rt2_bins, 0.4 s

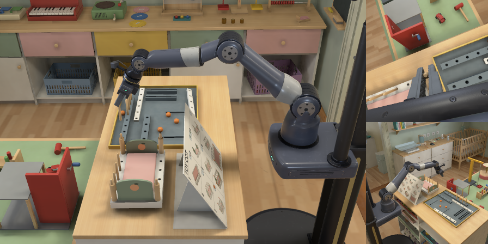R 794 -76 256, 50 -5 -87, -11 -99 0, 9. Base. Camera 509 1391 1196, 1 -81 -58, -100 0 -2

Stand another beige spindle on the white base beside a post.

0 124 200 118 127 128 143 255 128 128 128
